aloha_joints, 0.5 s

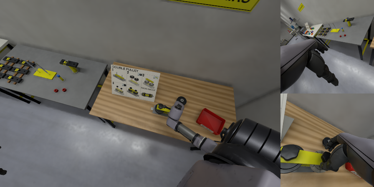R joints -25 13 89 -28 -63 100, 241 -453 974, 1 1 -100, 16 -99 0, 50, tips 15 15 124, 23 79 125, 5 80 125, -11 40 66, -27 38 59. L joints 28 27 96 26 -87 3, 592 425 1312, 0 0 -100, -100 0 0, 96, tips 15 12 123, 26 -105 124, 5 -106 125, -16 -106 122, -40 -102 103. Torso joints 790. Base. Camera 205 -42 1883, 32 -30 -90, -69 -73 0
[0.495, 0.466, 1.673, 0.460, -1.511, 0.047, 1.00, 0.015, 0.012, 0.123, 0.026, -0.105, 0.124, 0.005, -0.106, 0.125, -0.016, -0.106, 0.122, -0.040, -0.102, 0.103, -0.438, 0.221, 1.547, -0.497, -1.101, 1.743, 0.52, 0.015, 0.015, 0.124, 0.023, 0.079, 0.125, 0.005, 0.080, 0.125, -0.011, 0.040, 0.066, -0.027, 0.038, 0.059, 0.790, 0.000, 0.000, 0.000]

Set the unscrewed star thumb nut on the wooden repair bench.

[0.495, 0.467, 1.673, 0.461, -1.512, 0.047, 1.00, 0.015, 0.012, 0.123, 0.026, -0.105, 0.124, 0.005, -0.106, 0.125, -0.016, -0.106, 0.122, -0.040, -0.102, 0.103, -0.122, 0.222, 1.350, -0.165, -1.745, 2.493, 0.52, 0.015, 0.014, 0.124, 0.024, 0.079, 0.125, 0.005, 0.080, 0.125, -0.012, 0.040, 0.065, -0.027, 0.038, 0.059, 0.790, 0.000, 0.000, 0.000]
